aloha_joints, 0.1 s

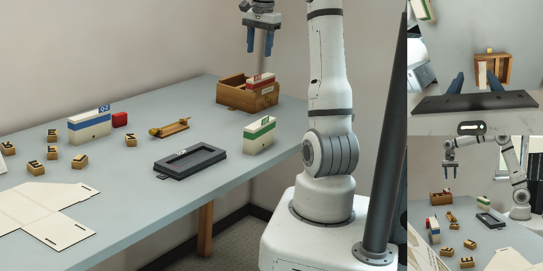R joints 55 15 87 0 78 54, 356 -419 208, 0 -1 -100, 95 -32 0, 54. Torso joints 324. Camera -70 1293 643, 30 -87 -38, -94 -34 4
[0.955, 0.266, 1.512, -0.002, 1.358, 0.940, 0.49, 0.324]

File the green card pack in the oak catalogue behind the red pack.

[0.918, 0.147, 1.669, 0.001, 1.333, 0.960, 0.49, 0.324]
